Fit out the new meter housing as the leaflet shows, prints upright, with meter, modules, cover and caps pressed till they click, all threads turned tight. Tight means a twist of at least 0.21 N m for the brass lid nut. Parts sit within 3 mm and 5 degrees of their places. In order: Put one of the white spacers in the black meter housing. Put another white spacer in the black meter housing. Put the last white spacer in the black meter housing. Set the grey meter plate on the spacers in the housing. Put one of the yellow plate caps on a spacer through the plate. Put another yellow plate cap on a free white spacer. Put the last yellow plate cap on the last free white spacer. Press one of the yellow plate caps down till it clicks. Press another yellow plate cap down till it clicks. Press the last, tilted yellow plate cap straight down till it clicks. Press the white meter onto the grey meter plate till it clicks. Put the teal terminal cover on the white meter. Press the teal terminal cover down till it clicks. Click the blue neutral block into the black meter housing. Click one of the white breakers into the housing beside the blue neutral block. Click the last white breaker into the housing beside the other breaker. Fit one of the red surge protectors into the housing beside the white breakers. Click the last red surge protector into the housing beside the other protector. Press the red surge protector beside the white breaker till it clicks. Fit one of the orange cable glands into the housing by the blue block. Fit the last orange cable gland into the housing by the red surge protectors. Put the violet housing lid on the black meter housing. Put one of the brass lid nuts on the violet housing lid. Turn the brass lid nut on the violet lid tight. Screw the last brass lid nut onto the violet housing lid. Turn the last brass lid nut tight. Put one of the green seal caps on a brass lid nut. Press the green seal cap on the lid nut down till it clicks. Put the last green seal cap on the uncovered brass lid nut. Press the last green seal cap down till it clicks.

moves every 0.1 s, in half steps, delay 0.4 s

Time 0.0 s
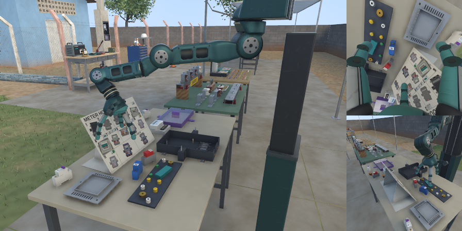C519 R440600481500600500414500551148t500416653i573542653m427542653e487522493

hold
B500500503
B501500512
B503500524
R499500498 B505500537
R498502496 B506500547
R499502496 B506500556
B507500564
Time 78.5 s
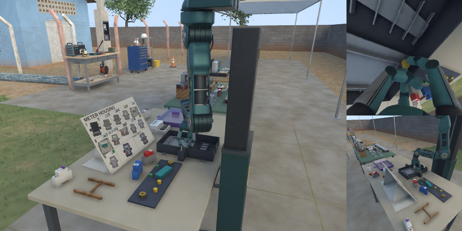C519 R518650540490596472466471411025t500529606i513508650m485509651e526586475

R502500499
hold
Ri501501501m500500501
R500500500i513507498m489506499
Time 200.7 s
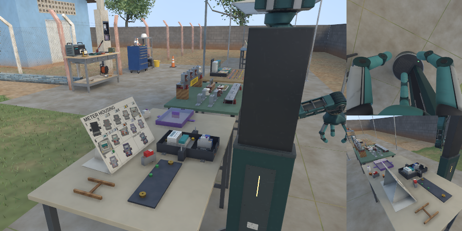C519 R704627517523597501454512412064t500459652i535520652m465520652e621589515

R498498501 B504499494
B502499501
B503499507
B506499514
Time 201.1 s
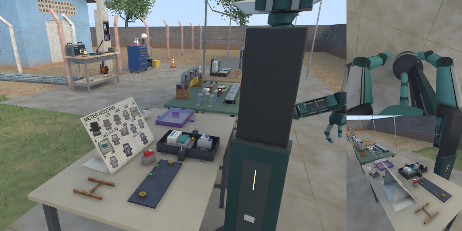C519 R709627515523597499447512416064t500459652i535520652m465520652e625589520

B508499521
B511499528
R502502504 B514499535
B517499542
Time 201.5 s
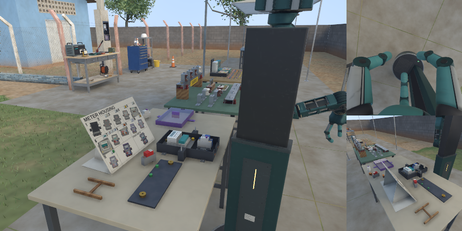C519 R709626518523597500449512415064t500460652i535520652m465520652e626589522

B519500550
B520500557
B522500562
B525501567
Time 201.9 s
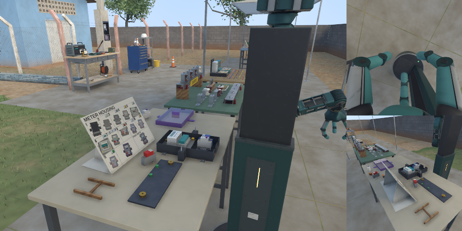C519 R710627532523597502456512411064t500459652i535520652m465520652e627589528

R498500502 B527501574
B528502578
B530502582
B532502586
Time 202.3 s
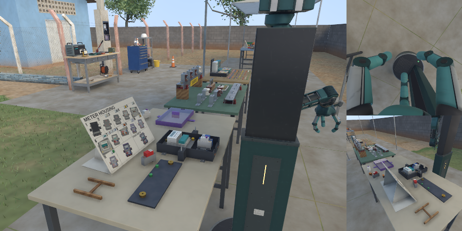C519 R709627556522597505471512405064t500459652i535520652m465520652e627589539

B533503588
B534503591
B534504591
B535504592
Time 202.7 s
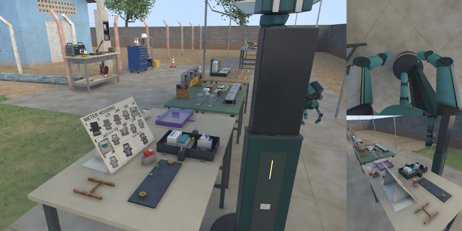C519 R701627587520597510492512401064t500459652i535520652m465520652e625589554

B536504591
B536504589
B536504590
B536504589
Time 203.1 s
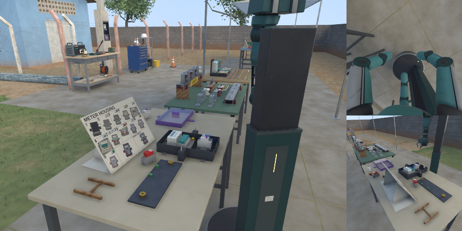C519 R683627622517597515518512402064t500459652i535520652m465520652e618589570

B536504586
B534504583
B533504580
B533504578
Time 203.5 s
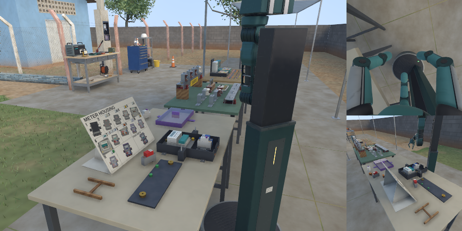C519 R657627651513597519543512410064t500459652i535520652m465520652e607589584

B532504574
B530504570
B528503565
B527503560
